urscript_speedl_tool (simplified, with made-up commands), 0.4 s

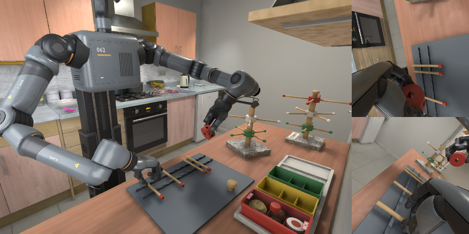R -97 423 566, 15 98 13, 75 -19 64, 22, tips 17 27 123, 25 66 125, 6 66 124, -13 40 66. L 136 264 663, -55 68 -48, 14 -50 -86, 46, tips 18 -15 124, 26 -77 125, 6 -77 124, -14 -43 56. Base. Camera 474, 0 30 95, 100 0 0

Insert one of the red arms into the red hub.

right: speedl(in_tool([0.000, 0.000, 0.000, 0.00, 0.00, 0.00]), a=5)
right: rq_move(195)
right: set_thumb([0.000, 0.000, 0.000])
right: set_index([0.000, 0.000, 0.000])
right: set_middle([0.000, 0.000, 0.000])
right: set_ring([0.000, 0.000, 0.000])
left: speedl(in_tool([-0.133, 0.013, -0.025, -0.31, -0.22, -0.59]), a=5)
left: rq_move(173)
left: set_thumb([0.000, 0.000, 0.000])
left: set_index([0.000, 0.000, 0.000])
left: set_middle([0.000, 0.000, 0.000])
left: set_ring([0.000, 0.000, 0.000])
set_base([0.000, 0.000, 0.000])
